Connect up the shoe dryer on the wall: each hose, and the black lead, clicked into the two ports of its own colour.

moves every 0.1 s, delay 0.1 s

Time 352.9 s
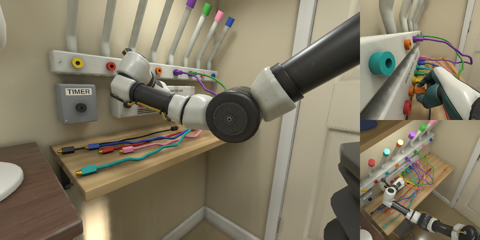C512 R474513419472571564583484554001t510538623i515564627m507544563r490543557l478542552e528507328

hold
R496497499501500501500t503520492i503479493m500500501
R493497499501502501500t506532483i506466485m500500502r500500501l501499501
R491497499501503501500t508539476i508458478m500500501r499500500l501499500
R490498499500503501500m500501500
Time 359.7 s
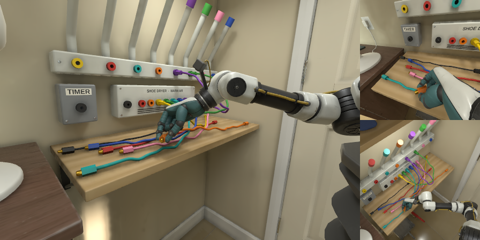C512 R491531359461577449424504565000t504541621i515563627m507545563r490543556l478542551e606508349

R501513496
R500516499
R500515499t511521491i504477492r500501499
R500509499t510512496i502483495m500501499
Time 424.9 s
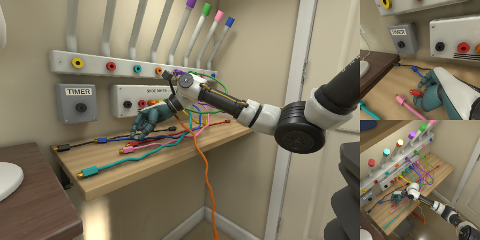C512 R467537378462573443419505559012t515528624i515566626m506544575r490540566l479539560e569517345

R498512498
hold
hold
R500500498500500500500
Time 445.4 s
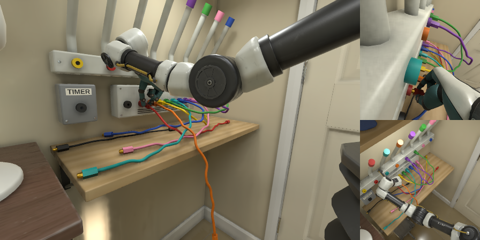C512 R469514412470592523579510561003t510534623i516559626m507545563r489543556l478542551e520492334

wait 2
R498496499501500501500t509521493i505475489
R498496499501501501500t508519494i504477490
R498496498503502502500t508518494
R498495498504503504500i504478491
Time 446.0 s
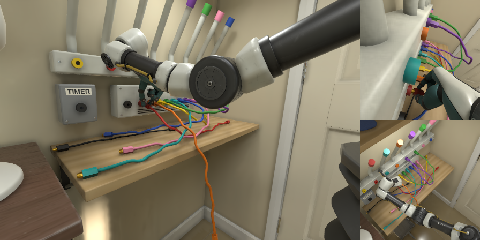C512 R469514412470592525580510560002t511535623i519559626m507545563r489543556l478542551e520493334

R497494498506503505500t508516495
R497493498506503505500i501479491
R498494498506503504500
R498494498506503504500t508516495
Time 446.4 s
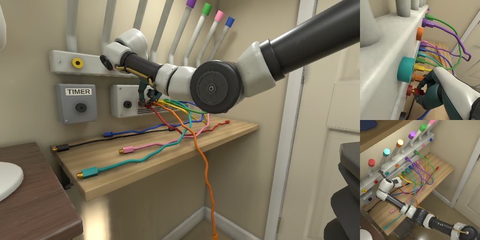C512 R468513412467589531581510557003t511534624i517559626m507545563r489543556l478542551e521496332

hold
R498493499503501503500
hold
hold
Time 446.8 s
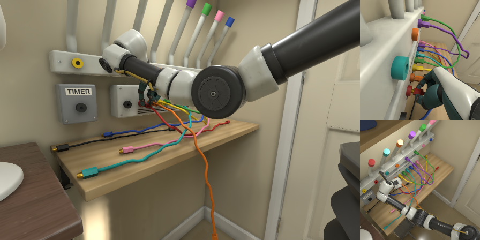C512 R468513411466587535583510555003t511534624i517559626m507545563r489543556l478542551e521497331

hold
hold
R498494501499500500500t509526489i505468483m500500501r500500501
R497494501497499499500t511540479i508457471
R497494502496499499500t511541478i509456470
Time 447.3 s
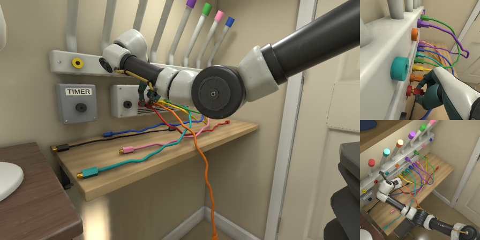C512 R468513411467588533583511555002t510535623i516559626m507545563r490543557l478542551e520496332

R496494502496499499500t512541477r500501499
R495494502497499500500t513540478i511455469m500500499
R495494502498499500500
R496494502499499501500t514537480i511453468
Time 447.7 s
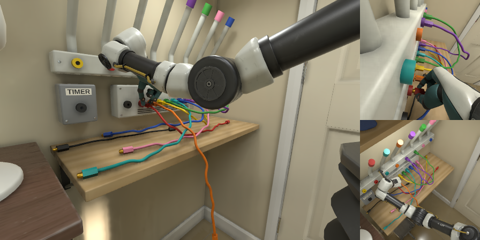C512 R468513412468590529583512555001t509538623i515562626m507545563r490543556l478542551e519492333

hold
hold
hold
R495495501501500500500
R492495501
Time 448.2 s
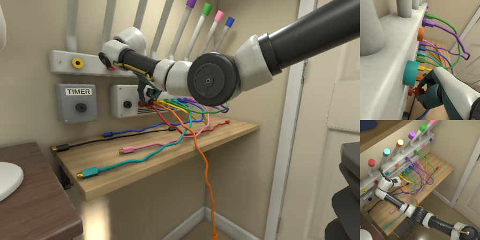C512 R468513412468590528582513555001t509538623i515562626m507545563r490543556l478542551e519491333

R491495501500500500500
R491495502499499502500t515534481i512451467
R492495502
Rt512536478i511451471
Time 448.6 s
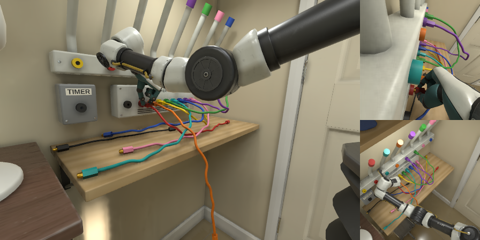C512 R467513412469591527583513554000t508541622i515565626m507545563r490543556l478542551e517488334

hold
hold
Rt514532480i511449470
hold
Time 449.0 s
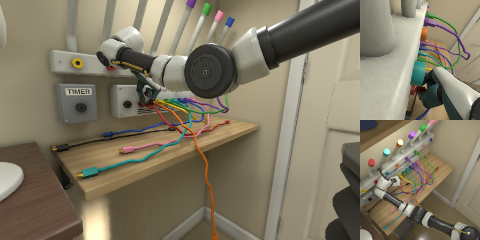C512 R466513412468591527583513554000t506544620i515567626m507545563r490543556l478542551e517488334

hold
R493496500499499503500t515535477i513444464
R491496500498499504500t515536476i513444462
R490496500500499502500i514443462
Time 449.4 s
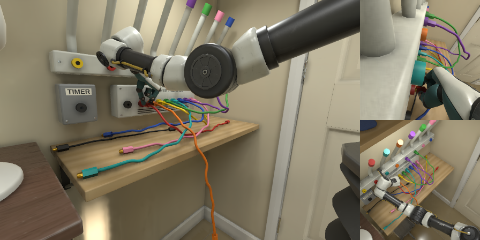C512 R466513412468591526583514554000t506546619i514569626m507545563r490543556l478542551e517487334

R489496500503498500500t515532479i514440461
R488496501502498502500t516529480i515439460
R488496502499498506500t515530478i514439463
R488496502499499506500
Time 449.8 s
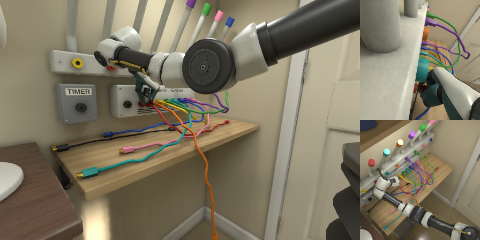C512 R464513412467591526583515553000t505552616i514574626m507545562r490543556l478542551e516486334

R487496502502498503500
R488496501503498501500t516526482
hold
hold
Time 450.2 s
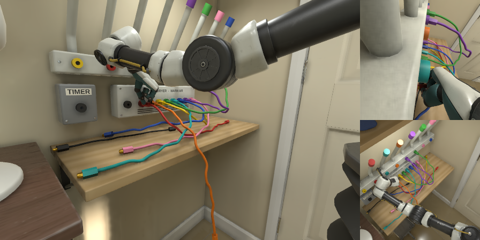C512 R463513412466590527583516553000t504555615i514575626m507546562r490543556l478542551e516485334

R492496500501500503500t516522486i514437466
R493496499501502504500t515519488i513440470
R494496498501503506500t514517491i512442473
R495496497500504506500t514515492i511443475
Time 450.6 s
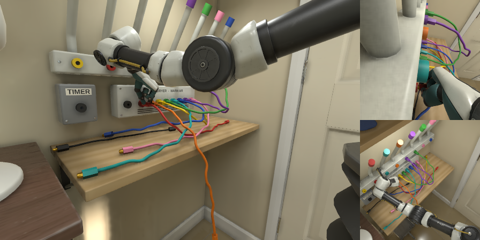C512 R463513412465590528585517550000t504555615i514575626m507546562r490543556l478542551e516486333

R495496497501504504500t514514492i511444476
R494496497503504502500t513514492i510445477
Ri510446477
R494496498t512515492i510447478
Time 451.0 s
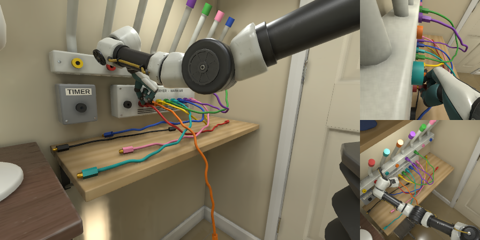C512 R463513411465588532588519545000t506553616i514575627m507545562r490543556l478542551e515486333

Rt511514492
hold
Rt511515492i510448478
hold
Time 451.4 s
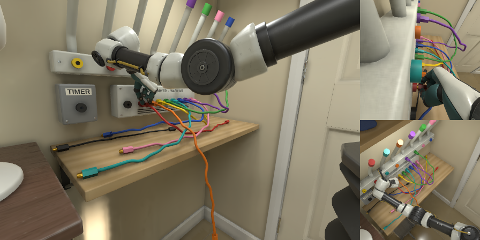C512 R463513411465588533588519545000t506552617i514574627m507545562r490543556l478542551e515487333

hold
R494496500501499501500t513526483i513439467
R493496500t514528480i514438463
R492496501500499503500i514437463
R491496502499499504500i514436462
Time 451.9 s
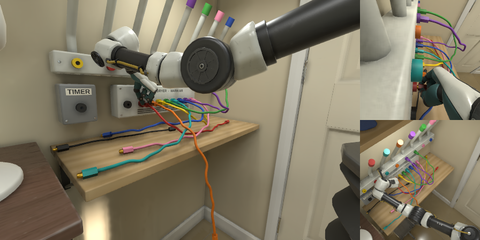C512 R463513411465588533588519544000t506554616i514576626m507545562r490543556l478542551e515486333

R490496503501499503500t513525483
R488496503504498501500t514524483
R487496503503498502500
R487495504500498505500
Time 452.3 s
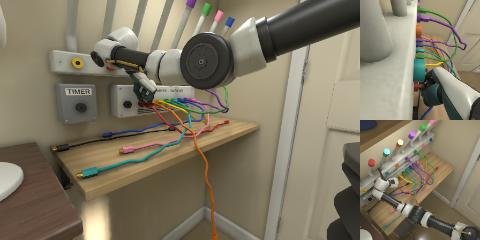C512 R462513412464587534588519544000t506557614i513578626m507546562r490543556l478542551e514484333

R487495504
R489497503501498502500
R489497502503497500500
hold
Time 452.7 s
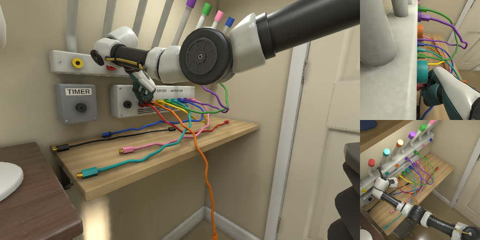C512 R461513412464587534588520543000t506557613i513579626m507546562r490543556l478542551e514482333

hold
Rt514521486i515432463
hold
R493497503t507511494i506460490m500499501
R497498503t500500499i500499500m500500501
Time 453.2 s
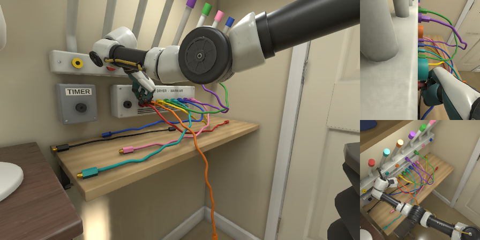C512 R461513412464587534588519543000t506557614i513579626m507546562r490543556l478542551e514482333

R503499502t500501500
R508501501
R514502500t507488507i503493499m500497512r500497510l501497508
R518502499t510491507i503484498m500497510r500497508l501497507
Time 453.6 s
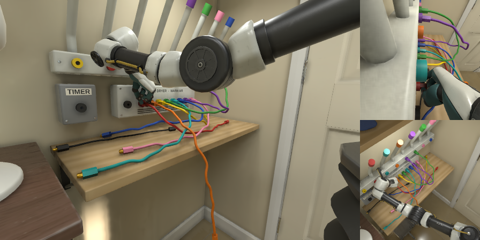C512 R462513413462586534587521545000t505554615i513580626m507546563r490543556l478542551e516488333

R517502500t510505500i503476495m500498505r500499504l500499503
R511502500t508520491i503477494m500500497r500500497l500501498
R507500499t504516493i501489497l501501497
R510496496t504512495i501497499m500500497r500500497l501501498
